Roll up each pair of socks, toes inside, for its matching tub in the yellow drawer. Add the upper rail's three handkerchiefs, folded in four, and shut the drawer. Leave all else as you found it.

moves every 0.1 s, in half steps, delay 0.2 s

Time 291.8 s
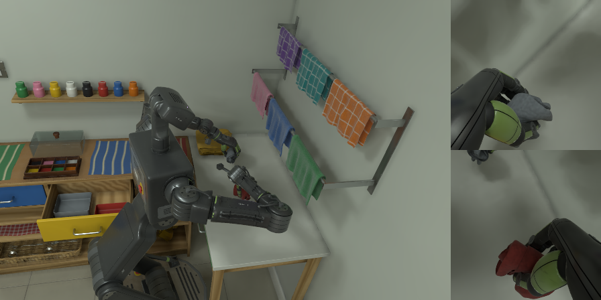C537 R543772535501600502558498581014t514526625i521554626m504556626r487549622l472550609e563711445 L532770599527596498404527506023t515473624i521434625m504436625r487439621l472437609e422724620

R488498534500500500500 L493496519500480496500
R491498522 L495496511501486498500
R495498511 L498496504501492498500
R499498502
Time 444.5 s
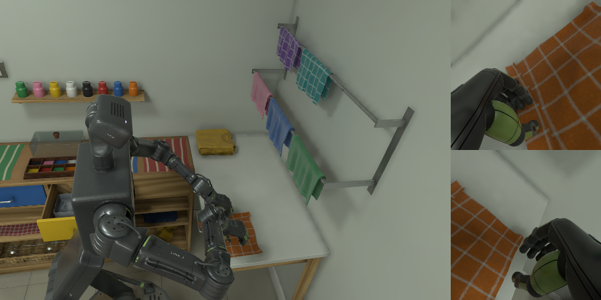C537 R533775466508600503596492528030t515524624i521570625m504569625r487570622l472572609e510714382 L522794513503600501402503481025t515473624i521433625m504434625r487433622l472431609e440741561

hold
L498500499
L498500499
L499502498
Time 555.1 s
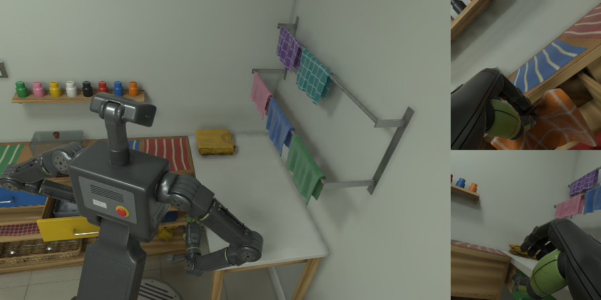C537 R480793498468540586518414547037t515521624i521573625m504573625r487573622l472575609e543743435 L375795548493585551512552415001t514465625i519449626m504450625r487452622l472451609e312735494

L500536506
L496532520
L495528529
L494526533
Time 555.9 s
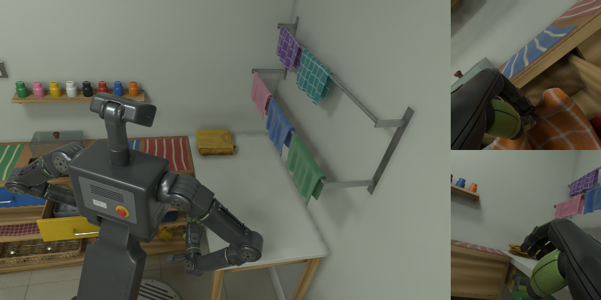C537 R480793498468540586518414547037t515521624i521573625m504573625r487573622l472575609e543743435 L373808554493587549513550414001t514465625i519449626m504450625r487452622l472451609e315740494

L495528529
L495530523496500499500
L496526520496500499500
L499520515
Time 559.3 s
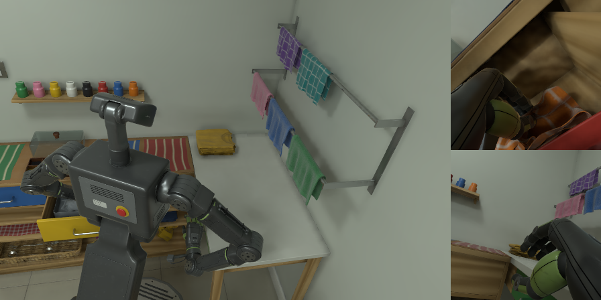C537 R480793498468540586518414547037t515521624i521573625m504573625r487573622l472575609e543743435 L372830570495594534513535407001t514465625i519449626m504450625r487452622l472451609e324747501

L501506508
L499506509
L499506509
L499504509502500499500
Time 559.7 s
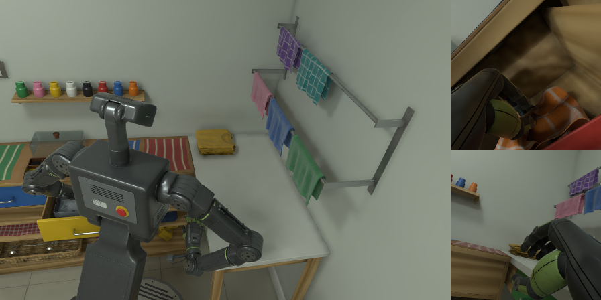C537 R480793498468540586518414547037t515521624i521573625m504573625r487573622l472575609e543743435 L372832572495594534513535407001t514465625i519449626m504450625r487452622l472451609e325748502

L499504509
L499504509504500501500
L499504509
L496504508504500501500
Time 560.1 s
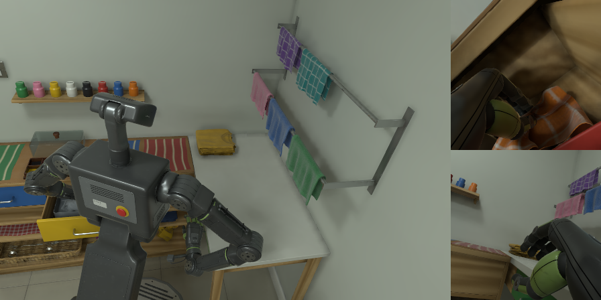C537 R480793499468540586518414547037t515521624i521573625m504573625r487573622l472575609e543743435 L371834574495594535513535407001t514465625i519449626m504450625r487452622l472451609e326749502

L498504507504500501500
L499504504
hold
hold
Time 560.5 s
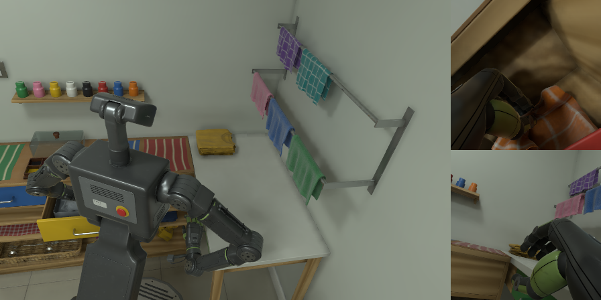C537 R480793499468540586518414547037t515521624i521573625m504573625r487573622l472575609e543743435 L371835576494592538513539409001t514465625i519449626m504450625r487452622l472451609e328751502

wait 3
L500500500
hold
L500500500
hold
hold
Lt503478492i500513495m500505497r501500499l500499500
L499500503t502485496i501506498m500501499r500497500l500496500
L499498503502500499500t501496499i502494501m500494500r500492500l500491500
L499498503t501500500i502491501m500493500r500490500l500490500
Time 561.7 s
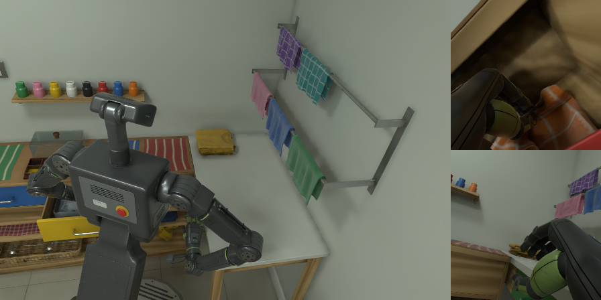C537 R480793498468540586518414547037t515521624i521573625m504573625r487573622l472575609e543743435 L371835576494592538513539409001t514465625i519448626m504449625r487451622l472451609e328751502

L499498503t500504500i501491499m500491500r501491499
L499496504t500505500i500494498m500494500r500494500l500494500
L499494504503498501500t500506500i500495499m500495500r500494500l500493500
L499496504i500498500
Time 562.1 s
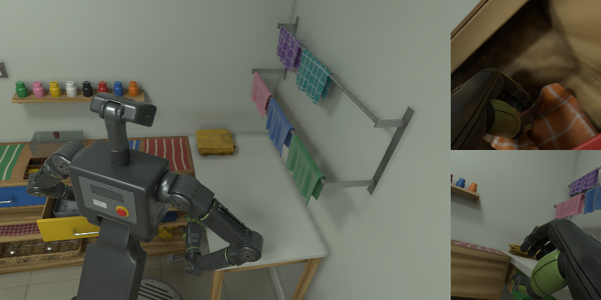C537 R480793499468540586518414547037t515521624i521573625m504573625r487573622l472575609e543743435 L370835577494592539513539409011t515465625i521440626m504440625r488441621l472440609e328751502

L499498503t500504500i500497500m500497500r500496500l500495500
L499496503
L499496503502500499500t500503500i500497500m500497500r500497500l500497500
hold
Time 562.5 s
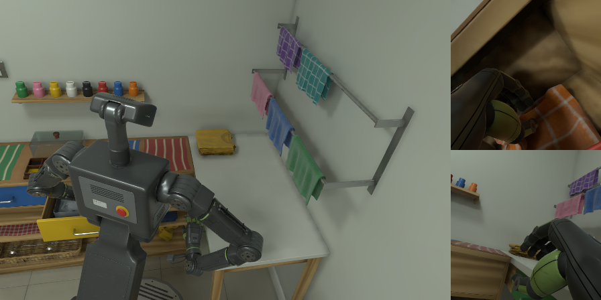C537 R480793499468540586518414547037t515521624i521573625m504573625r487573622l472575609e543743435 L370834578494591540513540410020t515471624i521436625m504436625r487435622l472433609e328751503

Lr500499500
L500498500
hold
hold
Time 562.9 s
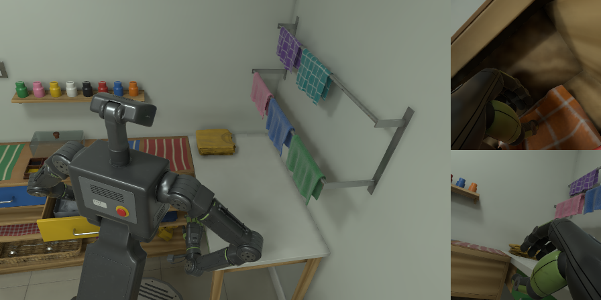C537 R480793499468540586518414547037t515521624i521573625m504573625r487573622l472575609e543743435 L370834578494591541514541410024t515473624i521434625m504433625r487433622l472431609e328751503

L500496500t500497500i500501500m500501500r500502500l500502500
L499492498498500501500t501490498i499504499m500503499
L499490496496500499500t500496500i500504500m500505500r500504500l500504500
L500492494495500497500t500498500i500501500m500501500
L501494491493500498500t501493498i500504499m500502499
L501494491492500501500t500498500i500501500m500501500r500501500
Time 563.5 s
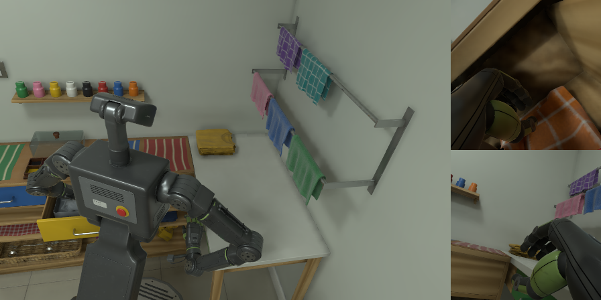C537 R480793499468540586518414547037t515521624i521573625m504573625r487573622l472575609e543743435 L370833578494592539514540409015t515466623i521437625m504436625r487435622l472433609e327750503

L503494491494500500500t500502501r500501500l500501500
L503496489496500499500t499500500i500500501
L503496489496500499500t500503500m500501500
L501496489t500502500
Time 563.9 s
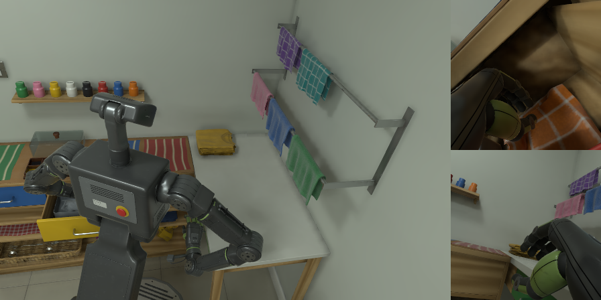C537 R480793499468540586518414547037t515521624i521573625m504573625r487573622l472575609e543743435 L370832576495594535514535407012t515465624i521438625m504438625r487438622l472435609e326748503

L503496489
L503496489t500501501
L501494491
L501494491e493492504
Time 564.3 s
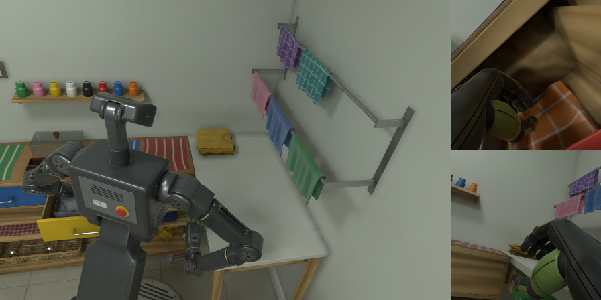C537 R480793499468540586518414547037t515521624i521573625m504573625r487573622l472575609e543743435 L371831573495594533514533407013t515467624i521439625m504439625r487438622l472436609e325748502

L501494489
L501492489
L501492491
L501492491502500499500
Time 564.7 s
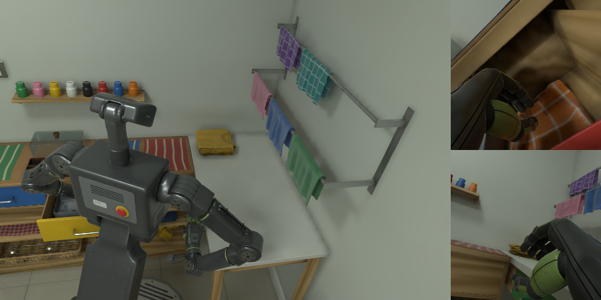C537 R480793498468540586518414547037t515521624i521573625m504573625r487573622l472575609e543743435 L371830571495594533514533407014t515468625i521439625m504439625r487438622l472436609e323747502

L501492491
L501490491503500501500
L500490494504500501500
L501492496
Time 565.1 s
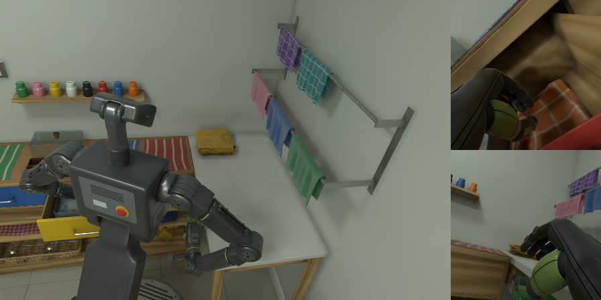C537 R480793498468540586518414547037t515521624i521573625m504573625r487573622l472575609e543743435 L371829569495594533514534407014t515468625i521439625m504439625r487438622l472436609e322746501

hold
hold
L499498498
L501488491504502501500
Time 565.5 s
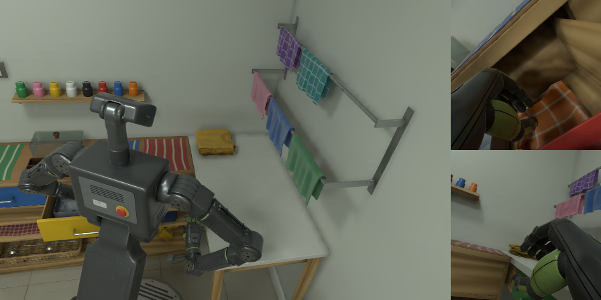C537 R480793498468540586518414547037t515521624i521573625m504573625r487573622l472575609e543743435 L371827568495593535514536408014t515468625i521439625m504439625r487438622l472436609e322746501

L503476482509502503500
L503458478513500502500
L503444476515500501500
L501438477
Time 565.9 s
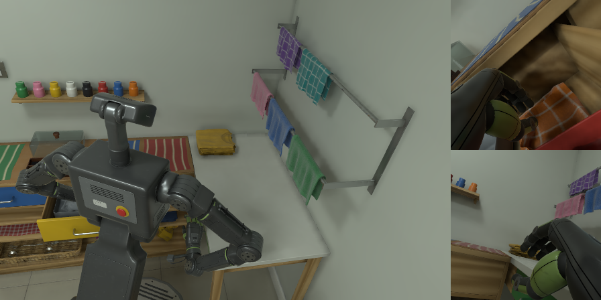C537 R480793499468540586518414547037t515521624i521573625m504573625r487573622l472575609e543743435 L371824565494592540513540409014t515468625i521439625m504439625r487438622l472436609e321745500

L501438479
L501442483
L501448485
L500458487498500501500e484472509
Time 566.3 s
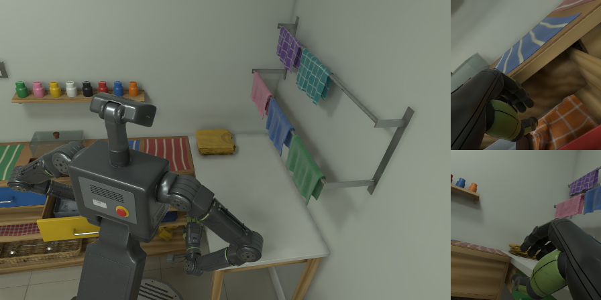C537 R480793498468540586518414547037t515521624i521573625m504573625r487573622l472575609e543743435 L372810561494589544512545411014t515468625i521439625m504439625r487438622l472436609e316740497

L499472492
L501484496
hold
hold
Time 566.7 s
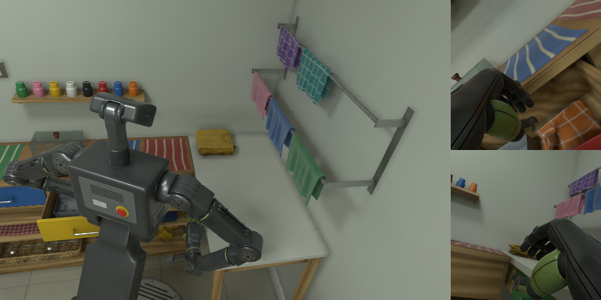C537 R480793498468540586518414547037t515521624i521573625m504573625r487573622l472575609e543743435 L372803558493590544512544411014t515468625i521439625m504439625r487438622l472436609e313734499

hold
R491494518503494501500 L501490502
R479490538504486501500 L499478504t500501500i500499500m500499500r500499500l500499500
R467482561506478500500 L500466506502502499500
R461476576508474498500 L501458510504504499500
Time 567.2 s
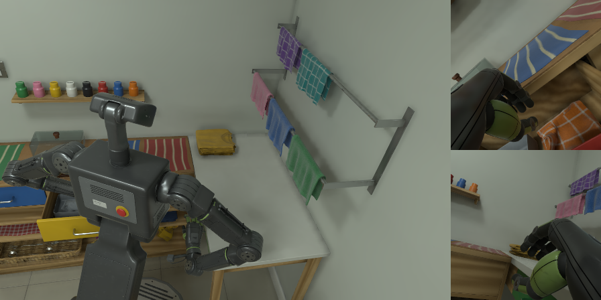C537 R480792500466539586518413547037t515521624i521573625m504573625r487573622l472575609e543743436 L372802558493590544512544411014t515468625i521439625m504439625r487438622l472436609e312734499

R457470583509474495500 L500454513506504498500
R457468583509474495500 L501450516506504498500t500501500i500499500m500499500r500499500l501499500
R461466582506474492500e504492564 L502448518506504498500
R464464583506474487500 L502448520508504498500t500501500i500499500m500499500r500499500
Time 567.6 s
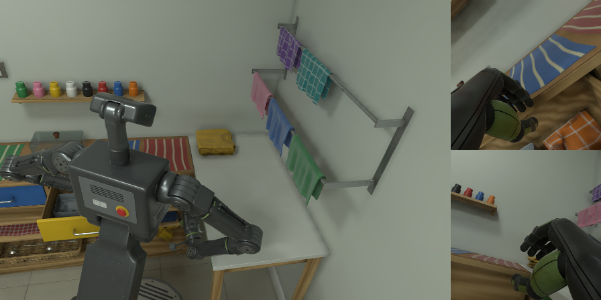C537 R471788515452535581508410544037t515521624i521573625m504573625r487573622l472575609e543744445 L372793560495589546511546412016t515468625i521438625m504438625r487437622l472435609e310728501

R464460583506476486500 L504448526510504497500
R465456581505476484500 L505448530510506497500t500501500i500499500m500499500r500499500l500499500
R469452579505478482500 L506446532511508496500
R473448580504482480500 L507446534511508496500t500501500i500499500m500499500r500499500l500498500
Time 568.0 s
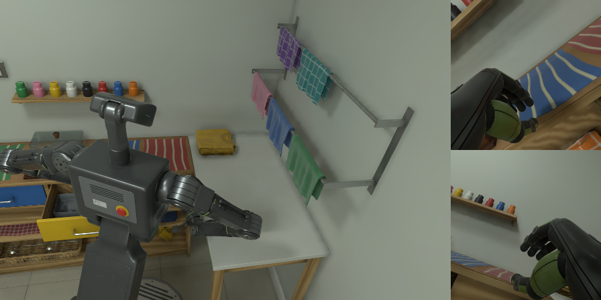C537 R462780533440536572493408539037t515521624i521573625m504573625r487573622l472575609e544742459 L372782565498586551509551414018t515470625i521437625m504437625r487436622l473434609e307722503

R478444581503486478500e504462564 L508444537511508496500i500499500m500499500l500499500
R483442579503488478500 L508442539513508496500t500501500i500499500m500499500r500499500l500499500
R487440576503490476500 L509442541513508496500i500499500m500499500r500499500
R488434573504494473500 L511442541515508495500t500501500i500499500m500499500r500499500l500499500
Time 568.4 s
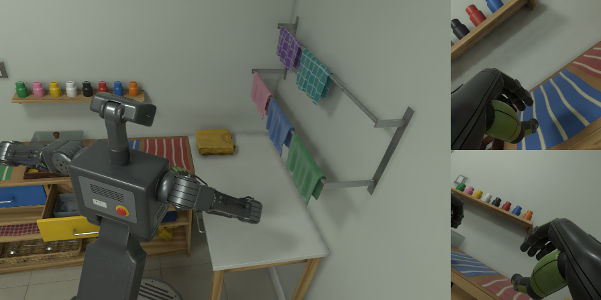C537 R455770551436543564474410534037t515521624i521573625m504573625r487573622l472575609e544735473 L374770573504582558505557418020t515471625i521436625m504436625r487435622l473433609e306715506

R491430570502500474500 L511440541515508495500
R496428566501504477500 L513440540515508495500t500502500i500499500m500499500r500499500l500499500
R501426563501508479500 L514442537515508495500
R504426558504508480500 L514444536513510496500i500499500m500499500r500499500l500499500
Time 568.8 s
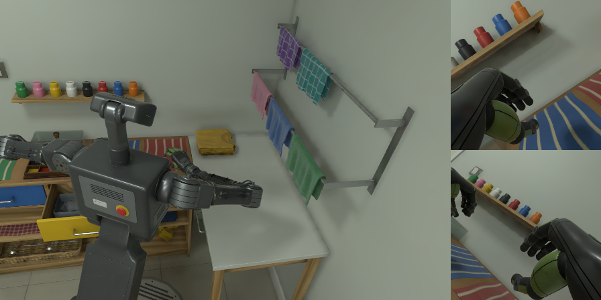C537 R452757568443554562455416531037t515521624i521573625m504573625r487573622l472575609e544727484 L376758583510575565503566424022t515471625i521435625m504435625r487434622l473432609e305709508

R506434544505506484500 L513450527511508496500
R509442535504508486500 L512456524511506496500
R512450532502510487500 L511462520510506497500i500499500m500499500r500499500l500499500
R515438535502512487500 L512456524511506496500
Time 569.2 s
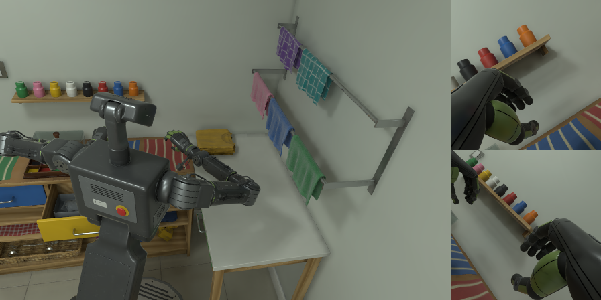C537 R453741581454560565445423532037t515521624i521573625m504573625r487573622l472575609e540729488 L379746591517568572500573431025t514473625i521434625m504434625r487433622l473431609e305707509

R515420539506514486500 L515446527513508496500t501501500i500499500m500499500r500499500l500499500
R515412541506516487500 L519442527514510498500
R517408539505518490500 L519440527514508498500i500499500m500499500r500499500l500499500
R518406530505520490500 L520440523515508495500t500501500
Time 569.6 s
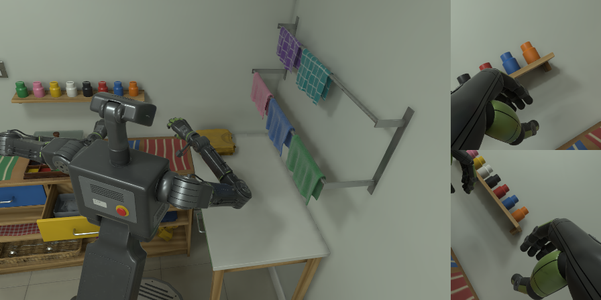C537 R456728590466563570439429535037t515521624i521573625m504573625r487573622l472575609e533735492 L382736597522561576499578438026t515473625i521433625m504433625r487432622l473430609e306707510

R519406521508522491500 L519438521515510495500l500499500e506504511
R519404513508522493500 L521436519515510495500e506504513
R521402506507520496500 L524436515515508495500t500501500i500499500m500499500r500499500l500499500
R521402501508520498500 L523436513513508496500
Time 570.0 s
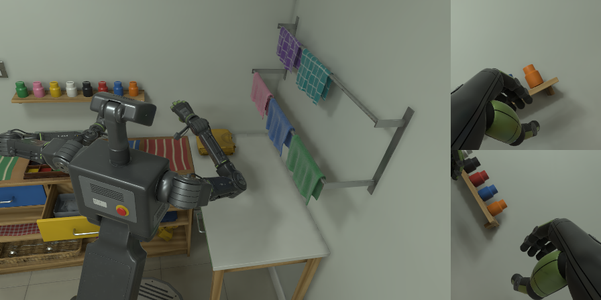C537 R460709597482562576440432541037t515521624i521573625m504573625r487573622l472575609e528730501 L386723603529552580497584446028t515474625i521432625m504432625r487431622l473429609e307708512

R521404500508522498500 L523436512513510496500t500501500l500499500
R520402498508522499500e487450532 L524434509515510495500
R520400496509522501500 L524432509515508495500
R519402494509524503500 L525430507515508495500
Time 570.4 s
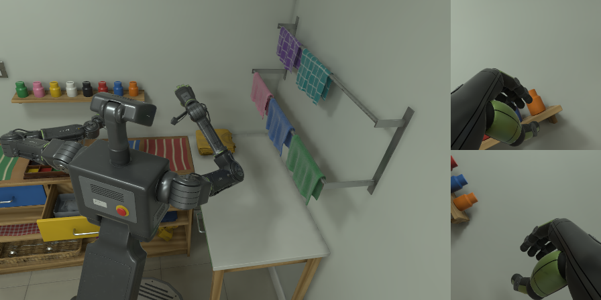C537 R465688599496559581445431547037t515521624i521573625m504573625r487573622l472575609e524722508 L391709607536543583497589455029t515475625i521431625m504431625r487430622l473429609e308710515

R517402493510522505500 L527428504515510495500t500501500i500499500m500499500r500499500l500499500
R515404487513522506500 L528426502515510495500
R516406478513522506500e496438514 L527424500515510495500t500501500m500499500e519504527
R517406469511520509500e506432506 L528424495513510496500t500501500
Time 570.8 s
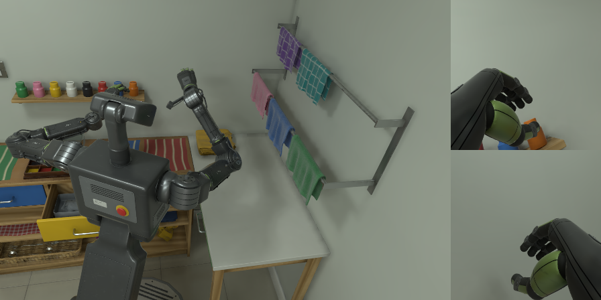C537 R469666599508553584455427551037t515521624i521573625m504573625r487573622l472575609e521711514 L397694609543532584497594466030t515475625i521431625m504431625r487430622l472428609e312714519

R521408460512520511500e498442507 L530422490513508496500t500501500i500499500m500499500r500499500l500499500
R519412456512520511500e494444508 L532422490515508495500
R517414455512520511500e500430500 L532420488515510495500t500501500
R514414451511520513500e496432499 L531414486515510495500
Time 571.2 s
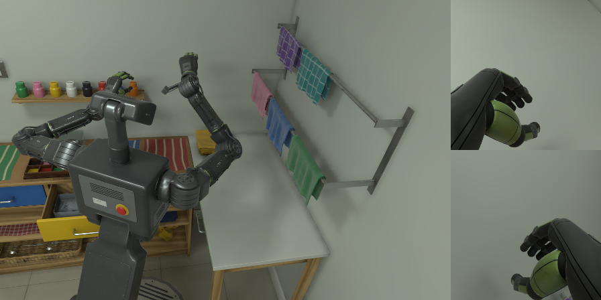C537 R473646594519547586468420550037t515521624i521573625m504573625r487573622l472575609e520697517 L403678609550522584498597476032t515476625i521430626m504430625r487429622l472427609e316713525

R512414446511520515500e498422492 L532408483517510494500t500501500i500499500m500499500r500499500l500499500
R511422444511520515500e499430490 L534410481517510494500
R515426443514518517500e491442492 L534410476515510495500
R513432441512516517500e494442487 L537410471515510495500
